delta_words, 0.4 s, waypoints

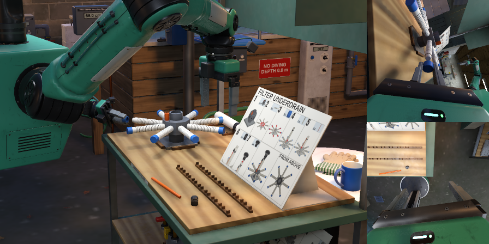R 86 343 1319, 0 100 0, 53 0 -85, 110. L -245 605 2118, 82 11 -56, -19 -87 -45, 26. Base. Camera 698, 0 28 96, 100 1 0

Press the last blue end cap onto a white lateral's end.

R right 0 tipaway 0 L right 8 near 2 close 26 B500500500
